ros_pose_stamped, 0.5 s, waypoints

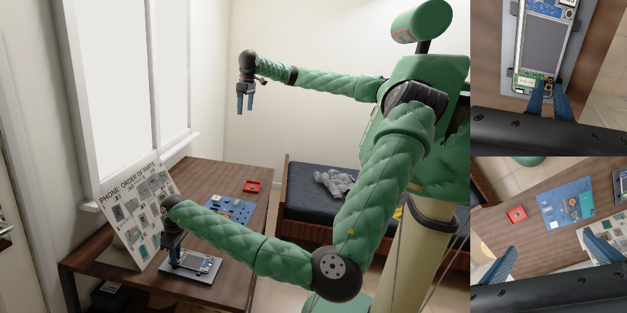R 680 81 504, 0 0 -100, 0 100 0, 110. L 709 575 48, 0 0 -100, -14 99 0, 17. Camera 262 1160 720, 36 -86 -36, -91 -41 6
right_pose: {position: {x: 0.6803, y: 0.0810, z: 0.5045}, orientation: {x: 0.000, y: -1.000, z: 0.001, w: 0.001}}
right_gripper: {position: 0.1100}
left_pose: {position: {x: 0.7092, y: 0.5745, z: 0.0477}, orientation: {x: -0.071, y: 0.997, z: 0.001, w: 0.000}}
left_gripper: {position: 0.0169}

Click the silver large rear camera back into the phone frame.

right_pose: {position: {x: 0.6813, y: 0.0811, z: 0.5039}, orientation: {x: 0.000, y: -1.000, z: 0.001, w: 0.001}}
left_pose: {position: {x: 0.6901, y: 0.3810, z: 0.0697}, orientation: {x: -0.063, y: 0.998, z: 0.001, w: 0.000}}
left_gripper: {position: 0.0199}
